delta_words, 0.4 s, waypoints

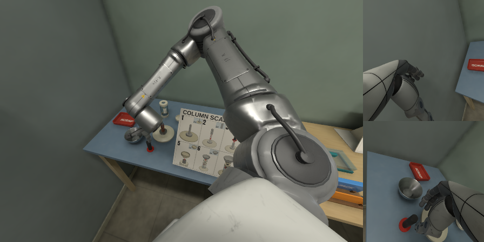R -177 503 396, -1 100 0, -48 0 88, 38, tips 14 24 134, 25 77 136, 6 78 135, -11 43 71. L -532 139 239, 0 100 0, 64 0 -77, 104, tips 9 10 133, 25 -112 135, 6 -113 135, -11 -113 131. Base. Head -39 44. Camera 612, 0 70 72, 100 0 0

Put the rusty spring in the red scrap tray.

R right 34 up 34 away 60 cw 16 open 1t500499500i500500500r500500500 L right 1 away 1 tipaway 0 B500500500
